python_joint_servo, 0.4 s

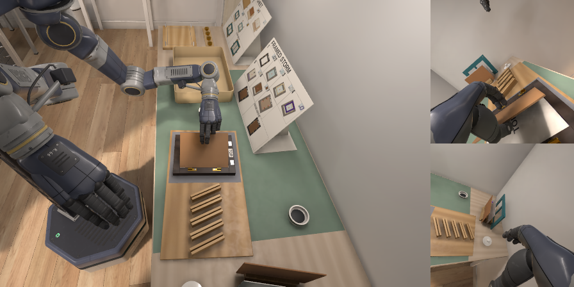R joints -63 83 53 105 -69 -97 -31, 485 -91 355, 0 0 -100, 100 0 0, 96, tips 15 -12 123, 21 106 124, 4 106 125, -13 107 122, -28 104 102. L joints 59 36 -35 70 77 -93 -80, 497 314 93, 17 -30 -94, -45 83 -34, 33, tips 15 -24 124, 23 -72 125, 7 -71 125, -10 -40 59, -21 -39 54. Torso joints 608. Base. Camera 732 -178 765, -22 57 -79, 89 45 8
right.servo_j([-1.098, 1.450, 0.919, 1.826, -1.213, -1.697, -0.541])
right.gripper.move(0.096)
right.move_thumb(0.015, -0.012, 0.123)
right.move_index(0.021, 0.106, 0.124)
right.move_middle(0.004, 0.106, 0.125)
right.move_ring(-0.013, 0.107, 0.122)
right.move_little(-0.028, 0.104, 0.102)
left.servo_j([1.024, 0.635, -0.615, 1.228, 1.347, -1.617, -1.390])
left.gripper.move(0.033)
left.move_thumb(0.015, -0.024, 0.124)
left.move_index(0.023, -0.072, 0.125)
left.move_middle(0.007, -0.071, 0.125)
left.move_ring(-0.010, -0.040, 0.059)
left.move_little(-0.021, -0.039, 0.054)
torso.move(0.608)
base.move(0.000, 0.000, 0.000)

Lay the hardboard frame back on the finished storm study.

left.servo_j([1.033, 0.605, -0.623, 1.173, 1.301, -1.585, -1.457])
left.gripper.move(0.047)
left.move_thumb(0.015, -0.015, 0.124)
left.move_index(0.023, -0.077, 0.125)
left.move_middle(0.006, -0.078, 0.125)
left.move_ring(-0.010, -0.040, 0.063)
left.move_little(-0.021, -0.039, 0.058)
